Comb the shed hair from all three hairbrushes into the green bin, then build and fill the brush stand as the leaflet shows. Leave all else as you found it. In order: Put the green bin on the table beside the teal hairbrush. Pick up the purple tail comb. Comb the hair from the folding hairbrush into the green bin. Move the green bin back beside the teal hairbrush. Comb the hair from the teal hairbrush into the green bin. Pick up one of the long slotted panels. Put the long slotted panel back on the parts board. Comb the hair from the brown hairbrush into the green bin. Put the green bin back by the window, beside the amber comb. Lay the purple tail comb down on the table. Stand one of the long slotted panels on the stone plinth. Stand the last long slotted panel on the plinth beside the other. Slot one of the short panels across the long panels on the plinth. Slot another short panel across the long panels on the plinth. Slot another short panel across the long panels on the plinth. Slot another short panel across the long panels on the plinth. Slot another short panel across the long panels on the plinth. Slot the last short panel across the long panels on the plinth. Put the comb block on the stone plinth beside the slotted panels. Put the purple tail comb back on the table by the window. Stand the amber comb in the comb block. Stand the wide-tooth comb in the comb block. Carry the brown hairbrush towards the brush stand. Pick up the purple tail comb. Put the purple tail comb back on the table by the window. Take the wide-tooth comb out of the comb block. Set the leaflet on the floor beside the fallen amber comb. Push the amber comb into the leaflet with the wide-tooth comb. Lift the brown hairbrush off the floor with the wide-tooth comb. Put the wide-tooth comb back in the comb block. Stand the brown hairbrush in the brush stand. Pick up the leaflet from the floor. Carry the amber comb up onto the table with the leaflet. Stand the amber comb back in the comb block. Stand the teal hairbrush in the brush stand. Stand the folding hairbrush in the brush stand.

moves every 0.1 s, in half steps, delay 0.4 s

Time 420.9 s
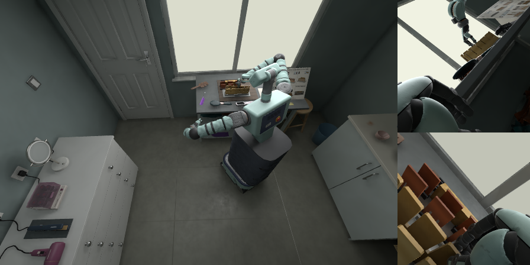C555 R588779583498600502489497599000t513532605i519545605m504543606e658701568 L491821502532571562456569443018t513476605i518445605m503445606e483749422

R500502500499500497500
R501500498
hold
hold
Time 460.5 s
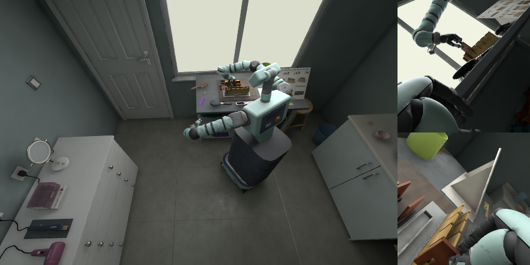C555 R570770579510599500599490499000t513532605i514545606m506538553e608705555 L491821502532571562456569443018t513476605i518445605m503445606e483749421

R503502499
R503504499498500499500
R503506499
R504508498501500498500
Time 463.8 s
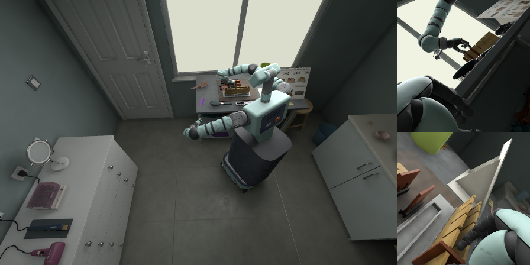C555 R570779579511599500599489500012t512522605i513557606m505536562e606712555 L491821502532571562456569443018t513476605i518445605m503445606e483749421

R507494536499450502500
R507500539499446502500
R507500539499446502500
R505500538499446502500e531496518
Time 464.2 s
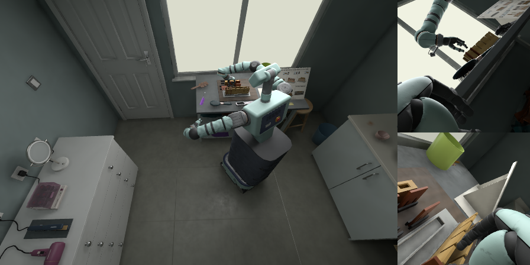C555 R570772583510599502598489519012t512522605i513557606m505536562e608706555 L491821502532571562456569443018t513476605i518445605m503445606e483749421

R505500538500446500500e536502521
R507500539501446503500e542500523
R507500539501446503500e543498521
R507498539499446502500e544500519
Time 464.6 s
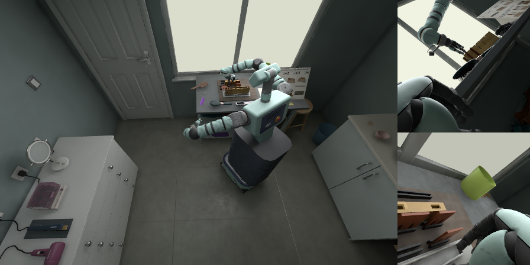C555 R571773592508600504582491556012t512522605i513557606m505536562e614702558 L491821502532571562456569443018t513476605i518445605m503445606e483749421

R507500539499448502500
R506500541499448502500
R507502539499448502500
R507508536501452503500
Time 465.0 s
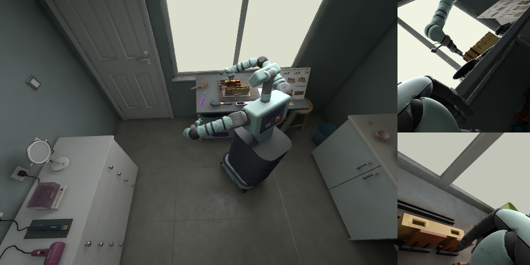C555 R572773601506600507553491585012t512522605i513557606m505536562e623701563 L491821502532571562456569443018t513476605i518445605m503445606e483749421

R506516529501460503500
R505526519499474502500
R505532512499484502500
R504530505
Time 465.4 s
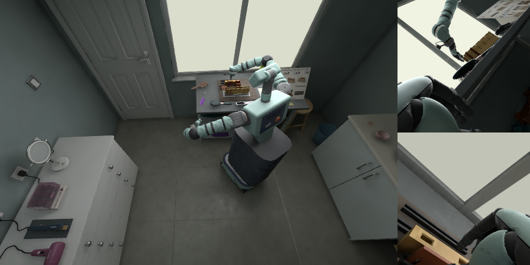C555 R572774610503600507516492598012t512522605i513557606m505536562e634702567 L491821502532571562456569443018t513476605i518445605m503445606e483749421

R504522500
hold
R501500498
hold
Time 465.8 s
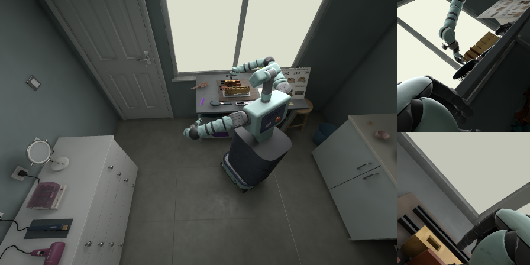C555 R573781614501600507497493600012t512522605i513557606m505536562e639706569 L491821502532571562456569443018t513476605i518445605m503445606e483749421

R503498499
hold
R503500499
R504504498
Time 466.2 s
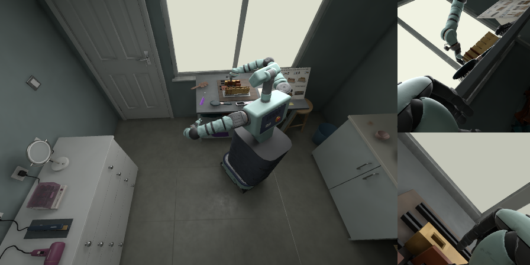C555 R573783614500600507497493600012t512522605i513557606m505536562e639708569 L491821502532571562456569443018t513476605i518445605m503445606e483749421

R504510498
R503512499
R503514499
R503514499501500503500
R503510499
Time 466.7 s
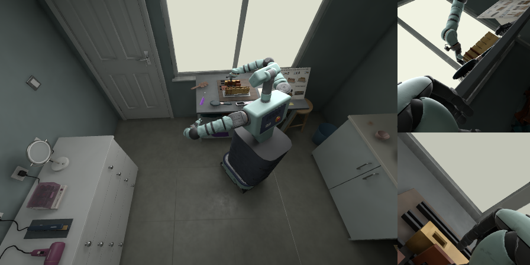C555 R573784614500600507498493600012t512522605i513557606m505536562e639709569 L491821502532571562456569443018t513476605i518445605m503445606e483749421

R503504499
R503500499
hold
hold
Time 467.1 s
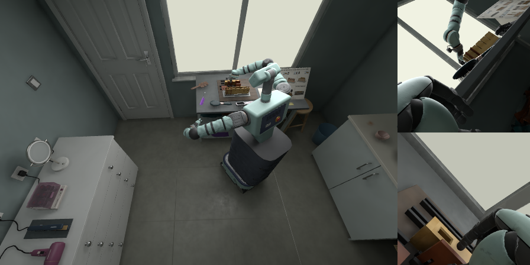C555 R573788614499600507498493600012t512522605i513557606m505536562e639711569 L491821502532571562456569443018t513476605i518445605m503445606e483749421

Rt500505500i500493500
hold
Rt500505500i500492500
Rt500505500i501492500
Rt500505500i501493499
Rt500505500i501493499
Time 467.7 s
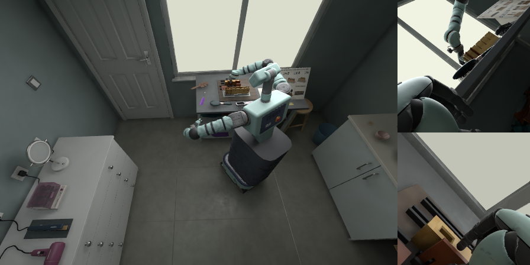C555 R573788614499600507498493600011t512523605i513556606m505536562e639712569 L491821502532571562456569443018t513476605i518445605m503445606e483749421

Rt500505500
Rt501503499i501496499
Rt501507497i502491497m500500498
Rt501508497i502490496m500500497
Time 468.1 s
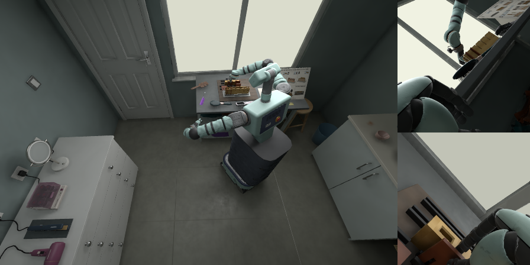C555 R573788614499600507498493600000t513529605i514546606m505536562e639712569 L491821502532571562456569443018t513476605i518445605m503445606e483749421

Rt500509497i501490496
Rm500500497
Ri501491497
Rt501509497m500500497
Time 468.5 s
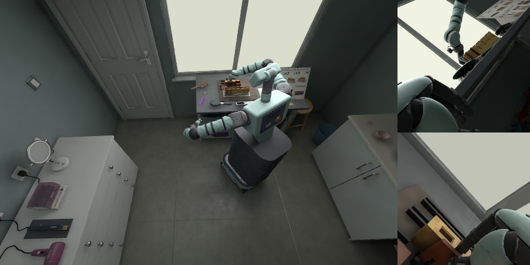C555 R573788614499600507498493600000t513530605i514544606m505536562e639712569 L491821502532571562456569443018t513476605i518445605m503445606e483749421

hold
hold
Rm500500498
hold
